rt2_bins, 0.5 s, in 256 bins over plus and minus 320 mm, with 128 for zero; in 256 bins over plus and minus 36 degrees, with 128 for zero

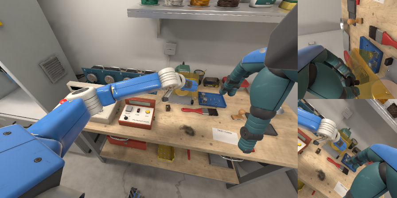R 294 -93 1336, 0 0 -100, 100 0 0, 96, tips 15 -12 123, 21 106 124, 4 106 125. L 670 -60 1090, 78 4 -63, -5 100 0, 7, tips 16 -33 124, 21 -59 125, 4 -51 125. Base. Camera 135 19 1492, 69 17 -70, 24 -97 0

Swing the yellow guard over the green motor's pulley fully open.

0 128 128 128 128 128 128 0 128 128 128 128 128 128 128 128 128 146 129 153 127 134 128 255 128 128 128 128 128 128 128 128 128 128 128 128
